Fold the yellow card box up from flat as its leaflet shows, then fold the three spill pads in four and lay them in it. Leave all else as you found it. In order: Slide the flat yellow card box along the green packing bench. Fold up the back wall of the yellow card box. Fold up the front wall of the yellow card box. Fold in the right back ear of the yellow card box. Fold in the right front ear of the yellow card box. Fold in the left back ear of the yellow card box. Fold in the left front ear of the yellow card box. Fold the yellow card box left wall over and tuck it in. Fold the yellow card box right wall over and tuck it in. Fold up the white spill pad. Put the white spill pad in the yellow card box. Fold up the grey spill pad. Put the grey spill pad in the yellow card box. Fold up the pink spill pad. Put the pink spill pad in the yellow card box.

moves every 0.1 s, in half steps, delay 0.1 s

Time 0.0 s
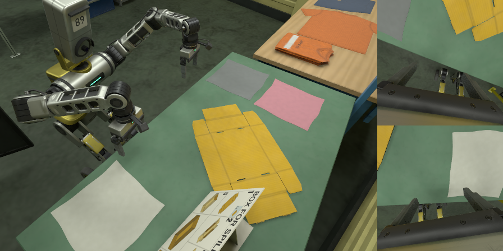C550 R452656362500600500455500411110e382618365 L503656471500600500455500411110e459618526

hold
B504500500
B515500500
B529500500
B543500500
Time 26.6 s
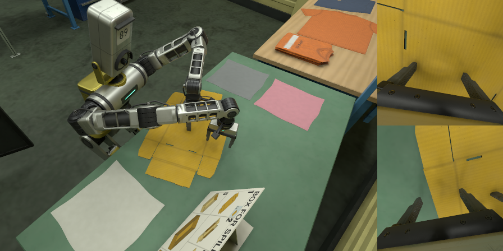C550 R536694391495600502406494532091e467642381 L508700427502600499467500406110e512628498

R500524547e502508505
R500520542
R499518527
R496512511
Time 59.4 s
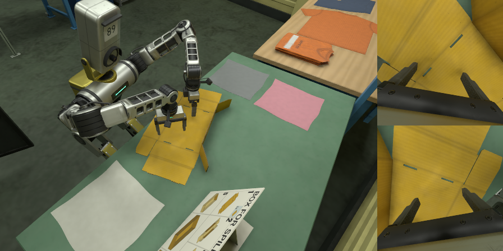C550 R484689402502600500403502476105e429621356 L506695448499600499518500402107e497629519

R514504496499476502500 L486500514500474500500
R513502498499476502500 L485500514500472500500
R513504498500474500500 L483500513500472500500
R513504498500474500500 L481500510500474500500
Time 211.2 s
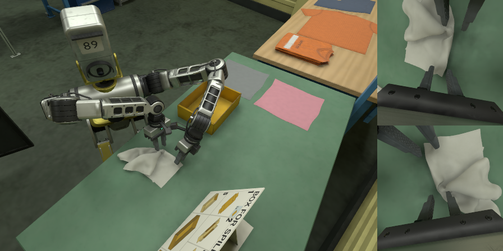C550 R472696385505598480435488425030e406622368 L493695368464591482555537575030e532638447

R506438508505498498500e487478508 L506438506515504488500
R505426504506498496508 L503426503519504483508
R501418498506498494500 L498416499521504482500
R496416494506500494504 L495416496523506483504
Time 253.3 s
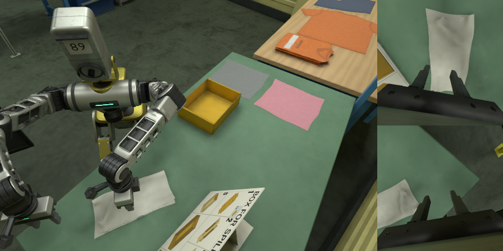C550 R393679300500600500402500478049e349632356 L453679319500600501479499598050e486622383

R535500551496494499500 L512502491500532500500
R536500549498494499500 L510502491500532500500
R536500547498494499500 L510502491500532500500
R538502547498494499500 L508502490500532500500
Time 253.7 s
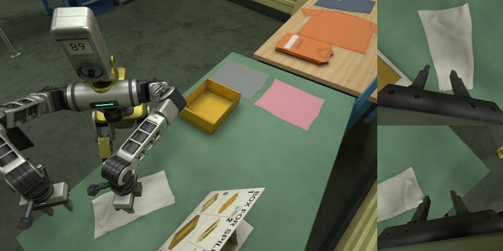C550 R401679311501600498404500473049e346629358 L456680317500600501502499600050e487625381

R539502546499492497500 L507502492500534500500
R542500544499492497503 L507504492500534500500
R542502543498492499500 L506504494498532499500
R543504541498492499500e521486505 L506504494498532499503
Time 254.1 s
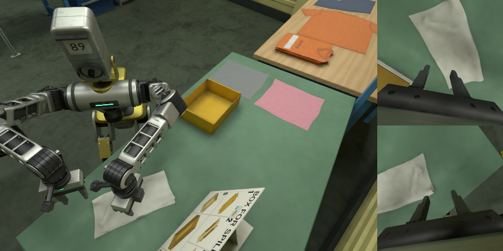C550 R409679320502600496405500468052e346627359 L457680315500600501527499596050e487627380

R545504539498492499500 L505504493500532500500
R547504536498494499500 L505506493500532500500
R549504534498492499500 L502506494500532500500
R549504534498492499500 L502506494499532502500
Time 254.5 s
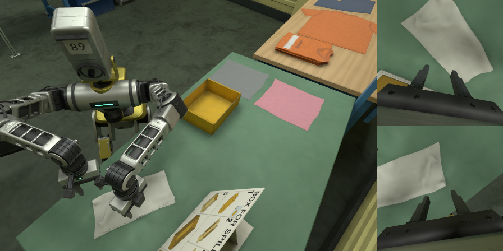C550 R419680328502600494407500463052e351625360 L458681313501600500549500587053e487628379

R550506533498492499500 L501506496499532502500
R551508529497492497500 L501506496500532500500
R553510525497492497500 L501508496500532500500
R553512523498494499503 L499510497500532500500
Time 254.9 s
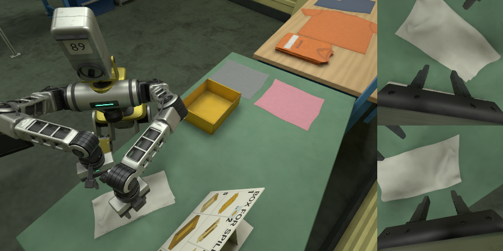C550 R430682335504600493409500458052e358625360 L459682313500600500569500573053e488630379

R553522517498496499500e547504504 L499516497500532500500
R549530511 L499524497500532500503
R547536506498500499500 L496534499500532500500
R544536503 L496536499500530500500
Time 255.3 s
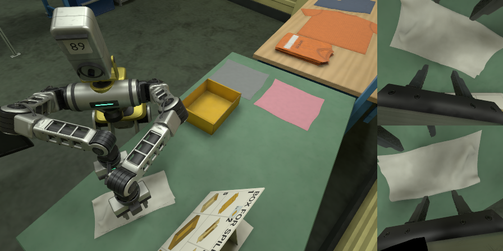C550 R441687338504600492410500455055e368626361 L458687312500600500584500554056e488632378

R527522501 L498524499500518500500
R508508501
R500500500499500497500
hold
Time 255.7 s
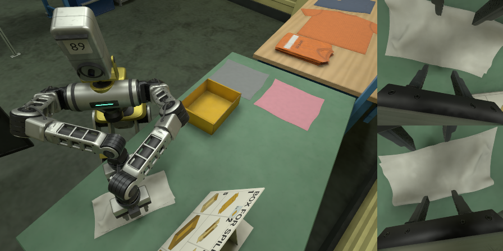C550 R446691339504600491410500456055e374629361 L458691312500600500590500544056e489635377

hold
hold
R496516505502500501500 L497518503
R493534508503500503500 L496538505
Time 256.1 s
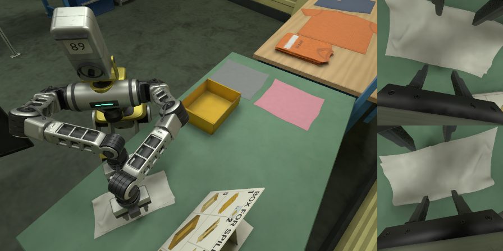C550 R446691339505599491410500455055e373629361 L458691312500600500589500545056e489635377

R494540506 L497542503
R499532504 L500532500
R499520502 L500520500
R500512500 L500512500
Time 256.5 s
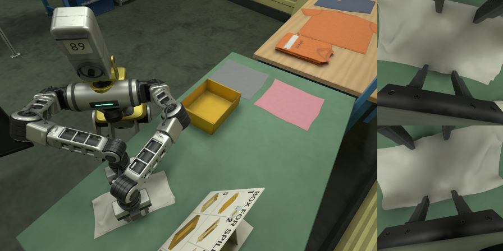C550 R445698340504600492410500456055e373632359 L457699313500600500589500545056e490637376

R500506500
L500502500
hold
L500500500
hold
R500502500 L500502500
R501506498 L500504500
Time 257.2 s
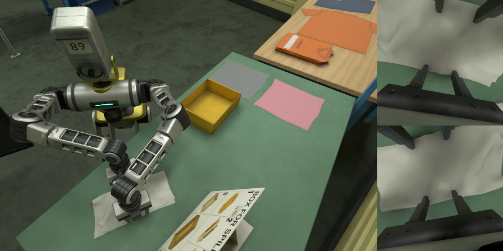C550 R445699340504600492410500455055e373633359 L457700313500600500589500545056e491638376

R501508498 L500506500
R500506500500500500495 L500506500500500500494
R500506500
R500506500500500500497 L500508500
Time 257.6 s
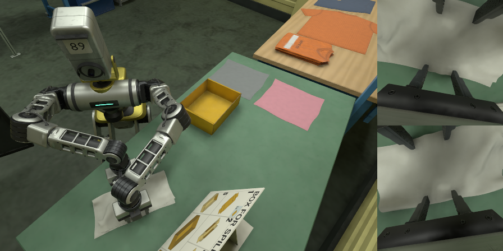C550 R445700340504600492410500455050e373633359 L457700313500600500589500545050e491638376

hold
hold
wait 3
R500506500502500501503
hold
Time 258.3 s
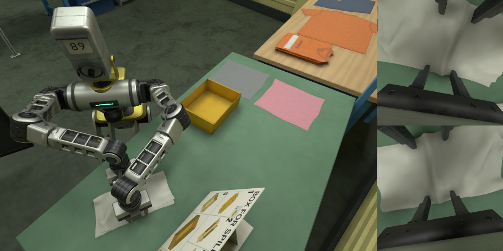C550 R445700340504600492410500456048e373633359 L457700313500600500589500545050e491638376

R500508500
R500508500500500500497
R500506500
hold
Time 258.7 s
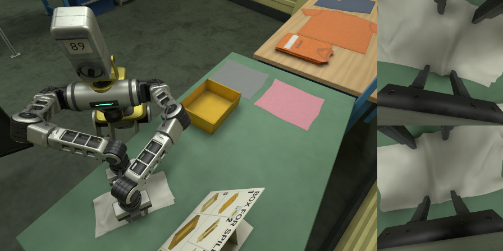C550 R445700340504600492410500456049e373633359 L457700313500600500589500545050e491638376

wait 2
R500504500
hold
R500504500500500500503
R500506500
R498506499500500500497
hold
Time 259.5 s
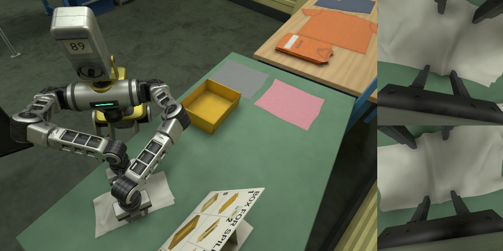C550 R445700340504600492410500456050e373633359 L457700313500600500589500545050e491638376

hold
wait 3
R501506498501500503503
hold
R500506500500500500500
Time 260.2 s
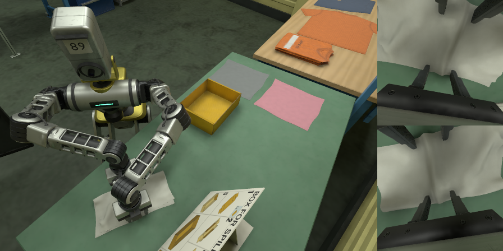C550 R445700340504600492410500456051e374633359 L457700313500600500589500545050e491638376

R498506499500500500497
R500506500500500500500
R500508500
hold
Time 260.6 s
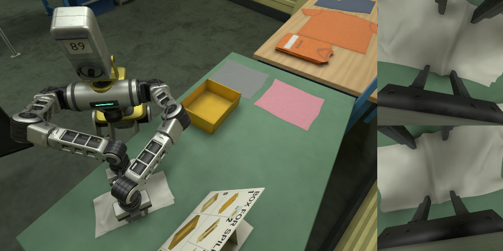C550 R445700340504600492410500456047e373633359 L457700313500600500589500545050e491638376

hold
hold
L500510500
R500508500500500500503
L500508500
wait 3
R500506500
hold
R500508500502500501497
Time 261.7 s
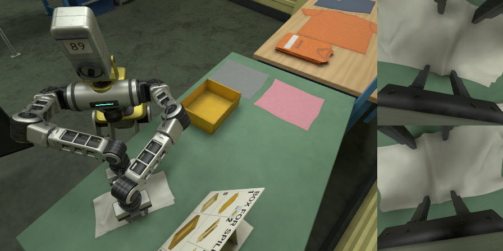C550 R445700340504600492410500456050e373633359 L457700313500600500589500545050e491638376

hold
R500506500
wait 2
R500508500
R500508500500500500503
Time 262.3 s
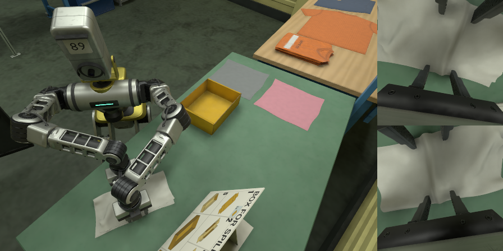C550 R445700340504600492410500456047e373633359 L457700313500600500589500545050e491638376

R500506500500500500495 L500508500500500500492
hold
hold
R498508499500500500497
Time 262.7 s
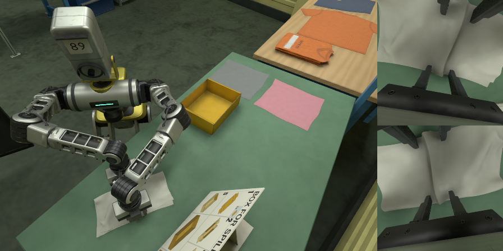C550 R445700340504600492410500456043e373633359 L457700313500600500589500545042e491638376

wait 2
L500510500
hold
R500506500 L500508500
R500506500501500503503
hold
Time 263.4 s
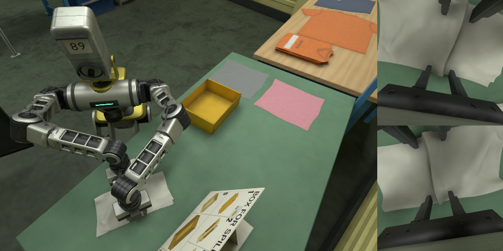C550 R445700340504600492410500456040e373633359 L457700313500600500589500545042e491638376

R498508499500500500500
R498508499500500500497
hold
R500506500
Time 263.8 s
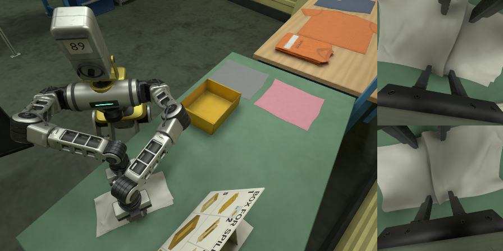C550 R445700340504600492410500456040e373633359 L457700313500600500589500545042e491638376

R500508500
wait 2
R500508500500500500503
L500510500
hold
R500510500500500500497 L500508500
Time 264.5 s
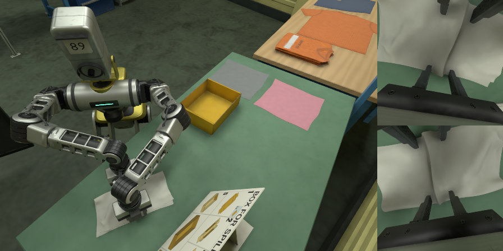C550 R445700340504600492410500456042e373633359 L457700313500600500589500545042e491638376

hold
R500508500
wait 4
R500508500502498501503
hold
hold
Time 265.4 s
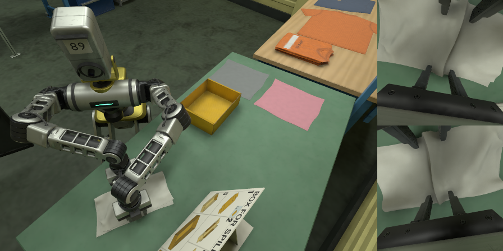C550 R445700340504600492410500456040e373633359 L457700313500600500589500545042e491638376

R498508499499500502497
L500510500
R500508500500500500500
L500508500
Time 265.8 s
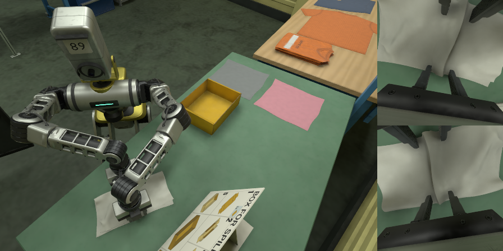C550 R445700340504600492410500455040e373633359 L457700313500600500589500545042e491638376

hold
hold
R500508500500500500503
hold
hold
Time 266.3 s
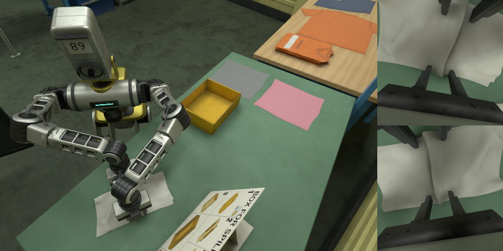C550 R445700340504600492410500456043e373633359 L457700313500600500589500545042e491638376

R498506499502500501497
hold
R501508498
hold
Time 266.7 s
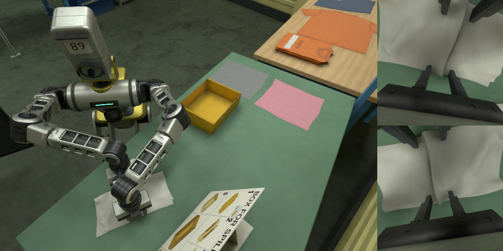C550 R445700340504600493410501456040e373633359 L457700313500600500589500545042e491638376

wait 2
R500506500500500500503 L500510500
R500508500
hold
R500508500500500500497 L500508500
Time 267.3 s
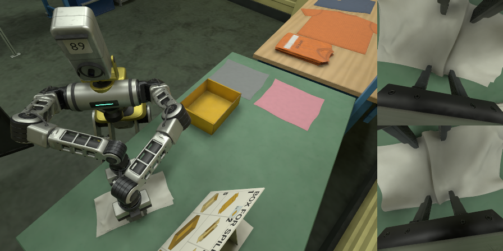C550 R445700340504600492410500456043e373633359 L457700313500600500589500545042e491638376

R500508500500500500492 L500508500500502500492
hold
R499506497500500500497
hold
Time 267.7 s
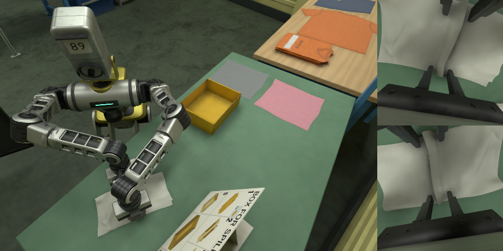C550 R445700340504600492410500456035e373633359 L457700313500600499590500544035e491638376

hold
R500508500
hold
L502508501502500501500
R500506500499500502503
hold
R501508498500500500497
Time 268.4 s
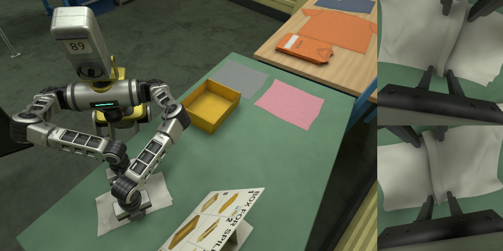C550 R445700340504600492410500456034e373633359 L457700313500600500590500544034e491638376

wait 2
R498506499
L500510500
hold
R500506500502500501503 L502508501
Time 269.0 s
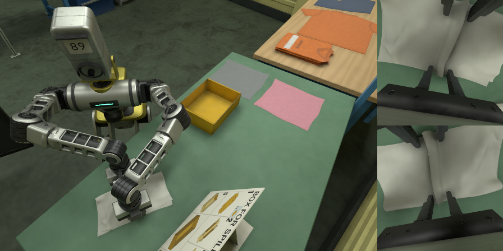C550 R445700340504600492410500456032e373633359 L457700313500600500590500544035e491638376

hold
hold
R500506500499500502497
hold
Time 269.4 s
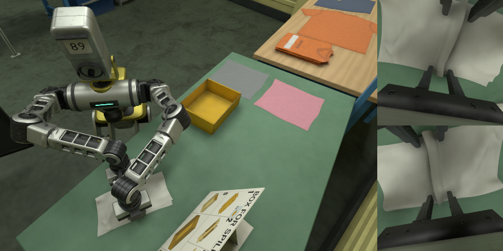C550 R445700340504600493410501456034e373634359 L457700313500600500590500544034e491638376

hold
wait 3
R499506497500500500503
hold
hold
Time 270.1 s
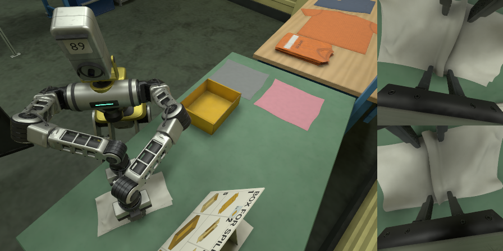C550 R445700340504600492410500456034e373633359 L457700313500600500590500544034e491638376

R500506500500500500497
hold
R500508500
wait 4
R500506500500500500503
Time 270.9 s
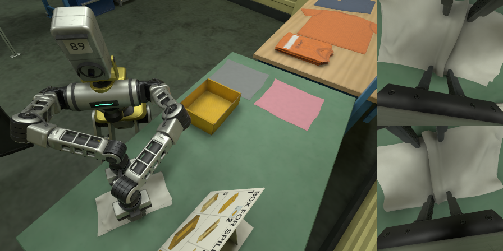C550 R445700340504600492410500456032e373633359 L457700313500600500590500544034e491638376

hold
R501508498500500500497
hold
hold
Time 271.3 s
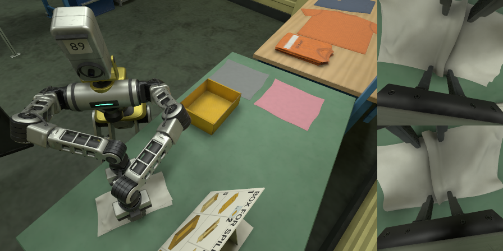C550 R445700340505600492410501456032e373633359 L457700313500600500590500544034e491638376

hold
R500506500
hold
R500508500500500500503
hold
R500506500
R498506499501500503497
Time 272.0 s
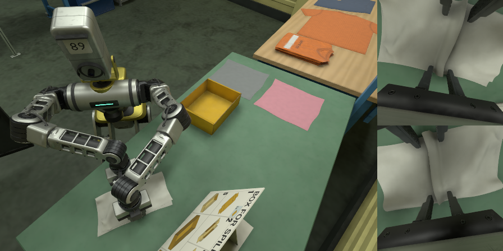C550 R445700340505600492410501456034e373633359 L457700313500600500590500544034e491638376

hold
hold
R500508500
R500508500500500500495 L500508500500500500492
hold
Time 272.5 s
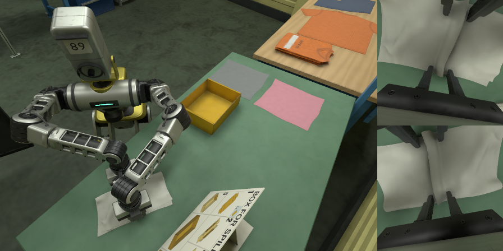C550 R445700340504600492410500456032e373634359 L457700313500600500590500544034e491638376

R500508500500498500497
hold
hold
hold
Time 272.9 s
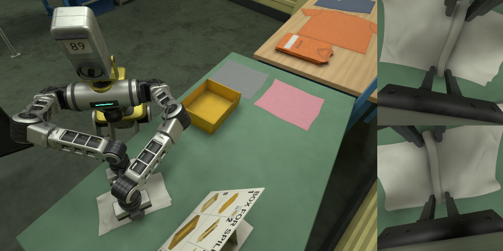C550 R445700340504600492410500455024e373633359 L457700313500600499590500544027e491638376

R500506500
hold
R500506500500500500503
hold
R499508497500500500497
hold
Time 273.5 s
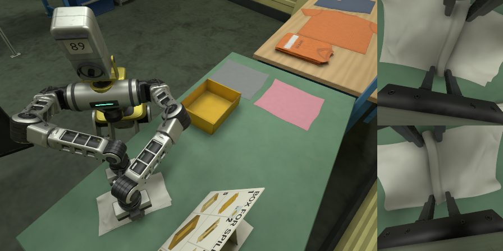C550 R445700340505600492410500455027e373633359 L457700313500600500590500544027e491638376

R498506499
R500506500
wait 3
R500506500501500503503
hold
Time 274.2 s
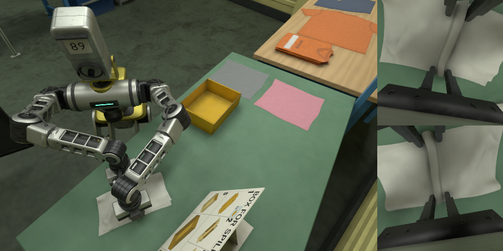C550 R445700340504600492410500456024e373633359 L457700313500600500590500544027e491638376

R500506500500500500500
R500506500500500500497
R500506500500500500500
hold
